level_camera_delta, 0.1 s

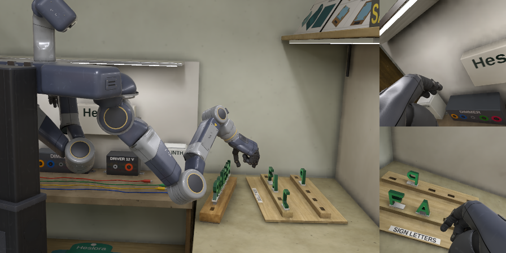R 220 432 1549, 6 93 36, 99 -2 -13, 24, tips 15 19 124, 15 74 125, 6 42 73, -10 40 64, -22 40 57. L -476 281 1695, -4 92 39, 48 36 -80, 96, tips 15 12 123, 21 -106 124, 4 -106 125, -13 -107 122, -28 -104 102. Base. Camera 1462, 1 19 98, 100 -3 0

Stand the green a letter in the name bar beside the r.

R548501522492494502501t500500500i499501500m500501502r500500501l500500500 L500500500 B500500500
